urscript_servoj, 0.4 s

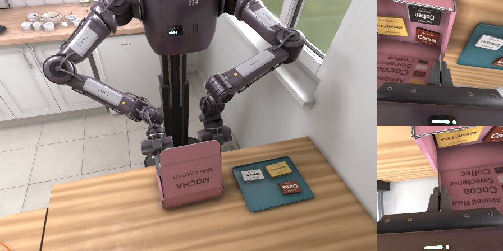R joints 49 51 -104 109 41 -56 67, 535 -176 134, 87 -4 -50, 6 100 3, 2. L joints 78 19 -99 92 -67 -39 161, 536 28 142, 48 1 -88, -5 100 -1, 2. Torso joints 888. Base. Camera 989 -203 849, -66 18 -73, 24 97 2
servoj([0.8620, 0.8977, -1.8153, 1.9107, 0.7133, -0.9787, 1.1762]) # right
rq_move(250) # right
servoj([1.3645, 0.3401, -1.7363, 1.6122, -1.1707, -0.6796, 2.8147]) # left
rq_move(250) # left
set_torso([0.888])
set_base([0.000, 0.000, 0.0000])

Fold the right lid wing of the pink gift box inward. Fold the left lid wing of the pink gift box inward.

servoj([0.7624, 0.7081, -2.0090, 1.6665, 1.3143, -0.7565, 0.9108]) # right
rq_move(255) # right
servoj([1.2287, 0.4049, -1.8203, 1.7462, -0.8613, -1.1021, 2.6671]) # left
rq_move(255) # left
set_base([0.000, 0.000, 0.0001])
